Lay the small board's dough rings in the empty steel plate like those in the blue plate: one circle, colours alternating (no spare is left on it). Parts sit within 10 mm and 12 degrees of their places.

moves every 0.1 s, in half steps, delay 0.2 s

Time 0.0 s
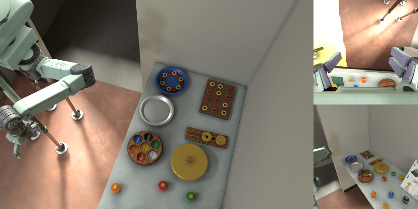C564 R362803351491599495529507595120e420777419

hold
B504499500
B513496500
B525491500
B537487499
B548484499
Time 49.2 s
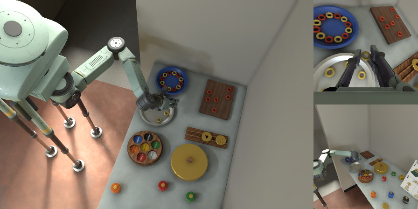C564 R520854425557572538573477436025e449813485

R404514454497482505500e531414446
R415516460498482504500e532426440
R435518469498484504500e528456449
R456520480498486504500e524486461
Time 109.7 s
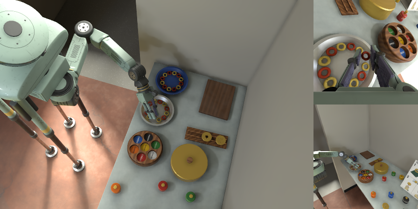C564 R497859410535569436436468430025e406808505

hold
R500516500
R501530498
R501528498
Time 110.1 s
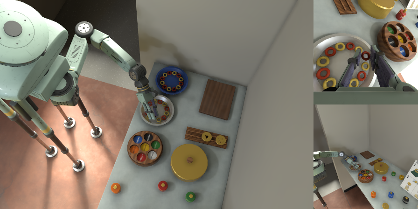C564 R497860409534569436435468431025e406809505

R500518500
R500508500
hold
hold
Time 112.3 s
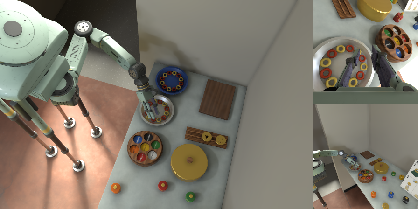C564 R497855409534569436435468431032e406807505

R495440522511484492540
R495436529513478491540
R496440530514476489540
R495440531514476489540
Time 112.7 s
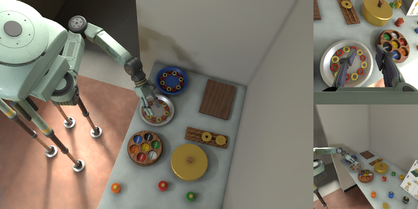C564 R497844413542571444440475424060e401798504

R495446531514478489540e460446482
R496458525513482493538e474480494
R498470517510486494500e487500500
R500484509504490496500e496504500
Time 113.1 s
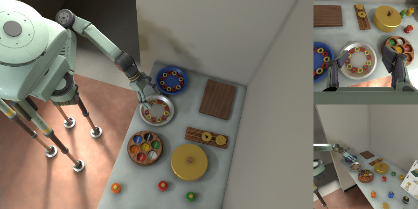C564 R496832419556573460453488413095e391782500

hold
R500500500
hold
hold
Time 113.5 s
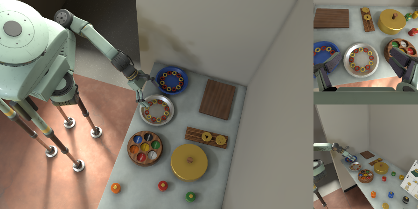C564 R495829421560573466458491410120e390782500

hold
hold
hold
hold
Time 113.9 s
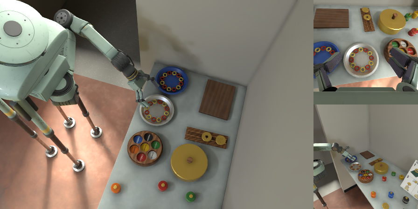C564 R495829421559573465458491410120e389782500

hold
hold
hold
hold
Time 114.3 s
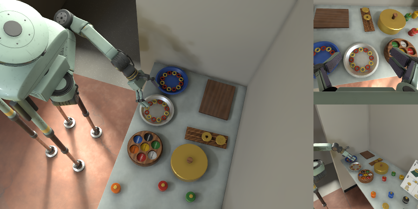C564 R495829421559573465458491410120e390782500

done
